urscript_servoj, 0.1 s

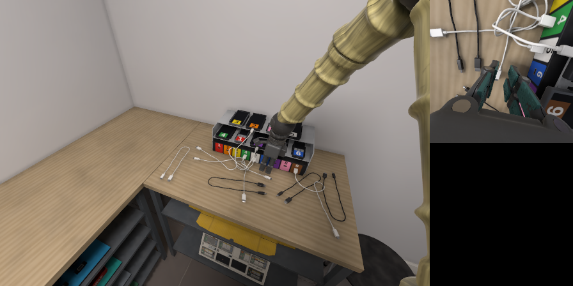R joints 137 7 4 108 -8 -28 122, 726 -216 65, 4 8 -100, 89 -45 0, 22. Torso joints 587. Base. Head 1 38. Camera 137 1 649, 79 1 -61, 2 -100 0
servoj([2.3997, 0.1270, 0.0762, 1.8832, -0.1347, -0.4881, 2.1286])
rq_move(205)
set_torso([0.587])
set_base([0.000, 0.000, 0.0000])
set_head([0.0179, 0.6570])

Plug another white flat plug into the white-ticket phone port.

servoj([2.3717, 0.1171, 0.0706, 1.8850, -0.1259, -0.4468, 2.1343])
rq_move(203)
set_base([0.000, 0.000, 0.0004])
